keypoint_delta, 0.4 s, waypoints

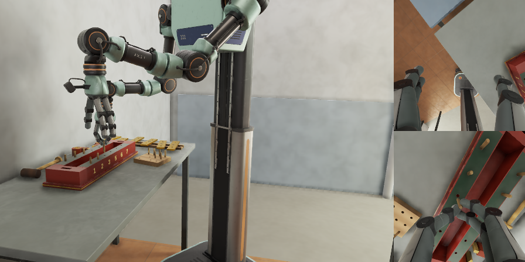R -412 327 1322, -6 100 -7, -94 -8 -34, 0, tips 0 -6 144, 12 9 147, -12 1 144. L -276 167 832, 0 100 0, -64 0 77, 126, tips 0 75 145, 12 -74 147, -12 -74 147. Base. Camera 1222, 0 20 98, 100 -2 0

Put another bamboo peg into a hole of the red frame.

R500504501503501501495500498t500513493i500484493m500495498 L499500499501500501501500501 B500500500
